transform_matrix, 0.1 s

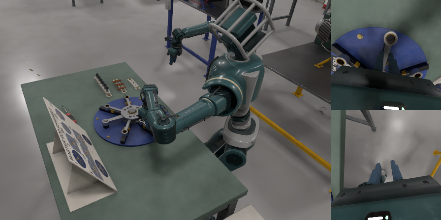R 469 -331 118, 16 -13 -98, -19 -98 10, 28. L 366 256 53, 0 0 -100, 42 91 0, 14. Base. Camera -67 1221 955, 27 -75 -60, -93 -37 4
right matrix: 0.969 -0.186 0.164 0.469 -0.166 -0.978 -0.128 -0.331 0.184 0.097 -0.978 0.118; gripper: 0.028
left matrix: -0.909 0.418 -0.002 0.366 0.418 0.909 -0.001 0.256 0.001 -0.002 -1.000 0.053; gripper: 0.014
base: 0.000 0.000 0.000

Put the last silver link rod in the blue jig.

right matrix: 0.969 -0.186 0.165 0.469 -0.166 -0.978 -0.130 -0.331 0.185 0.098 -0.978 0.118
left matrix: -0.908 0.418 0.000 0.367 0.418 0.908 -0.002 0.254 -0.001 -0.002 -1.000 0.053; gripper: 0.000
